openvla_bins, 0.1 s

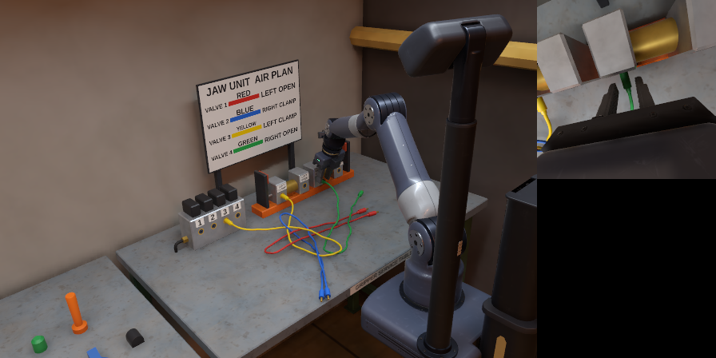R 204 -5 1806, -14 75 65, 78 -32 54, 32. Base. Camera 868, -7 -90 -43

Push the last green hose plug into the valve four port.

131 124 122 129 136 132 73 128 128 128
